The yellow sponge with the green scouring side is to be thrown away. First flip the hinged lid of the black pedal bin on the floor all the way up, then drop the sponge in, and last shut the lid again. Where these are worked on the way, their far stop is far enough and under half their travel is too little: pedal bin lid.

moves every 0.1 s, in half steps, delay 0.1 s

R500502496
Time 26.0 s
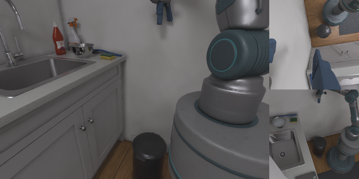C525 R536502481500600500427500432090e558427384

R497506493
R494518487
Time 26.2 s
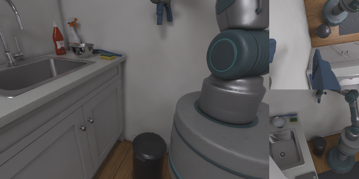C525 R536503481500600500427500432090e558427384

R488534477503498501500
R482552469
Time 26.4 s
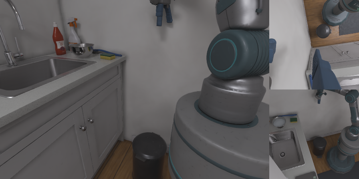C525 R536505480500600500427500432090e558427384

R477570462504498500500
R472586458507498501500
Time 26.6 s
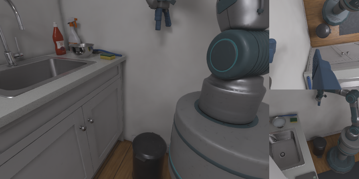C525 R533512477499600501428501431090e558426382

R471592454508496503500
R472594451508496503500
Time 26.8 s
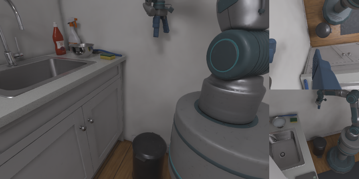C525 R530522472499600504428502430090e557425379

R474594452508496503500
R474594452508494503500
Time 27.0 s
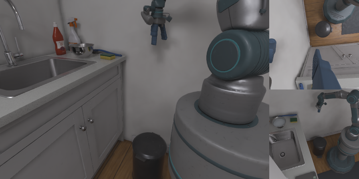C525 R527532468498600507429503429090e556425378

R475594454508494503500
R475596454508494503500
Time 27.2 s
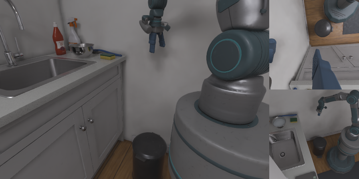C525 R525542463497599510431505428090e555425378

R478596455508494503500
R480596454507494506500
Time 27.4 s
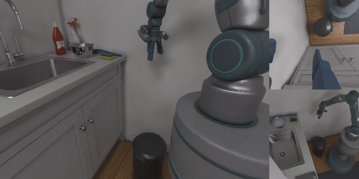C525 R522553459496599512433506426090e553426379

R480596454507494506500
R482598455508494503500
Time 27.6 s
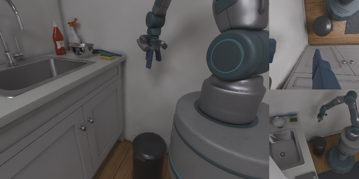C525 R520563454493599515434507425090e550427382

R482598455508494503500
R482598455506494504500
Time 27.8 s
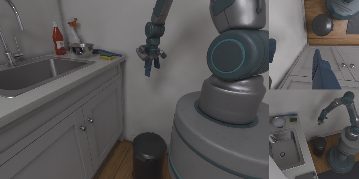C525 R518574450492598517436508424090e547430386

R482598455503494503500
R478598455503494501500
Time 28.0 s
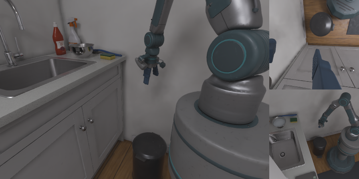C525 R516585445490598519438509422090e543434391

R479600452503494501500
R487600456502494499500
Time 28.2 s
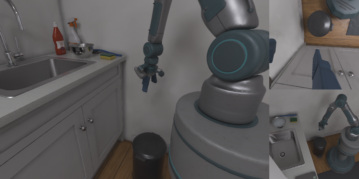C525 R514596441489598519440508421090e537440397

R488600457502496499500
R483600457501494502500
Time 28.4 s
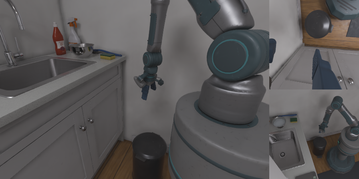C525 R514607437489598519441509420090e532448403

R485600456499494503500
R488600457499494503500
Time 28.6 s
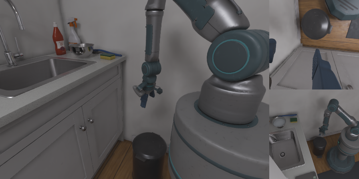C525 R512618432489598519443509418090e525457409

R488600459502496499500
R490600458506496493500
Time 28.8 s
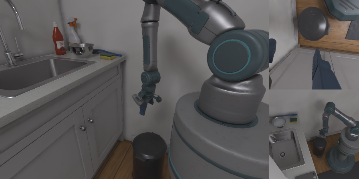C525 R511629428488598518445508417090e520467413

R490600458509496490500
R492600458512496484500
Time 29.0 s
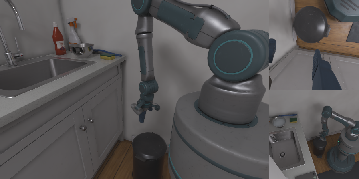C525 R510639424491598520446512417090e512479415

R493600459515498480500
R494600461516500482500
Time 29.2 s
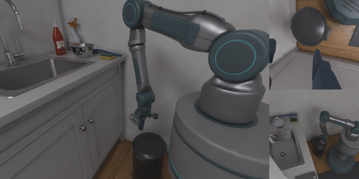C525 R509650420497597525448520417090e503491413

R495600463516500482500
R496598462515500485500
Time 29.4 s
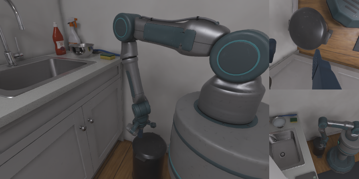C525 R508661416504595530450528418090e494503407

R496590462514500487500
R497580469511500491500
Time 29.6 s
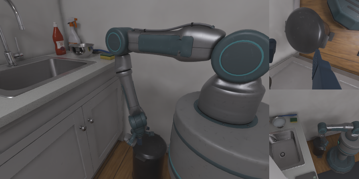C525 R507672412509593536452535420090e486516400

R498560477507500495500
R499542483503500497500
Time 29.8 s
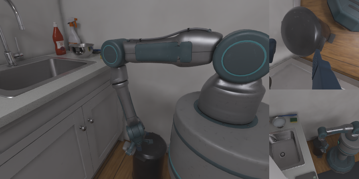C525 R507680409512591539453540421090e482527393

R498524490502500499500
hold
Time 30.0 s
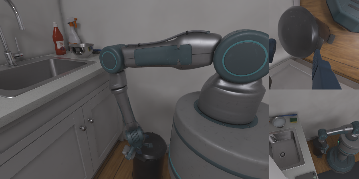C525 R507684408513591540453541422090e481532390

hold
R501500497
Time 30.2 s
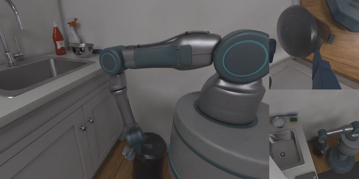C525 R507684408513591540453541422090e481533389

hold
hold
R502500495
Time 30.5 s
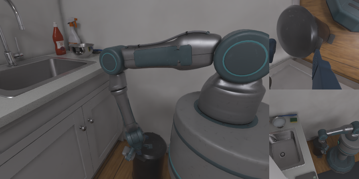C525 R507684408513591540453541422090e481533389

hold
hold
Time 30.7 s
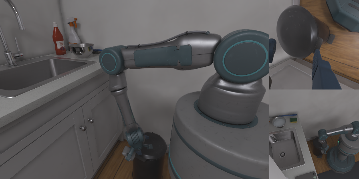C525 R507684407513591540453541422090e481533389

R499504498
R498514496504500498500
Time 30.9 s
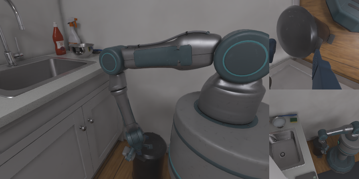C525 R507684407513591540453541422090e481533389

R499530494505500498500
R499550492509498496500
